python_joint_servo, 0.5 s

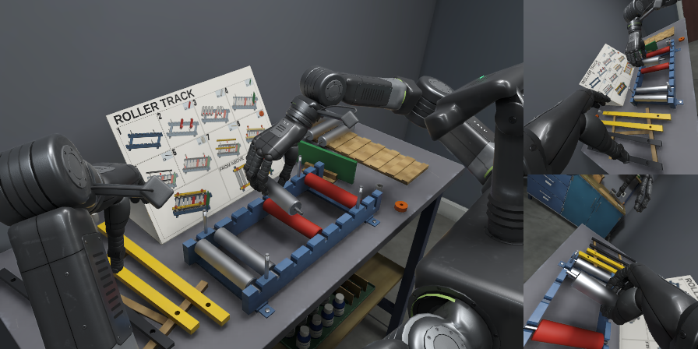R joints 115 25 -78 94 109 -62 -10, 489 57 164, 3 13 -99, 16 98 13, 28, tips 15 24 124, 21 67 126, 4 68 126, -12 68 122, -28 63 110. L joints 123 75 -62 86 119 -96 -24, 447 393 284, 11 -13 -99, -63 76 -17, 96, tips 15 12 123, 21 -106 124, 4 -106 125, -13 -107 122, -28 -104 102. Torso joints 145. Base. Camera 1 607 693, 57 -60 -56, -72 -70 2
right.servo_j([2.011, 0.438, -1.368, 1.643, 1.907, -1.073, -0.168])
right.gripper.move(0.028)
right.move_thumb(0.015, 0.024, 0.124)
right.move_index(0.021, 0.067, 0.126)
right.move_middle(0.004, 0.068, 0.126)
right.move_ring(-0.012, 0.068, 0.122)
right.move_little(-0.028, 0.063, 0.110)
left.servo_j([2.154, 1.303, -1.086, 1.496, 2.075, -1.682, -0.417])
left.gripper.move(0.096)
left.move_thumb(0.015, 0.012, 0.123)
left.move_index(0.021, -0.106, 0.124)
left.move_middle(0.004, -0.106, 0.125)
left.move_ring(-0.013, -0.107, 0.122)
left.move_little(-0.028, -0.104, 0.102)
torso.move(0.145)
base.move(0.000, 0.000, 0.000)

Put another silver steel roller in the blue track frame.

right.servo_j([1.886, 0.340, -1.415, 1.613, 1.889, -1.013, -0.321])
right.gripper.move(0.013)
right.move_thumb(0.015, 0.046, 0.117)
right.move_index(0.020, 0.054, 0.123)
right.move_middle(0.004, 0.062, 0.124)
right.move_ring(-0.012, 0.065, 0.121)
left.servo_j([2.157, 1.302, -1.084, 1.498, 2.076, -1.683, -0.413])
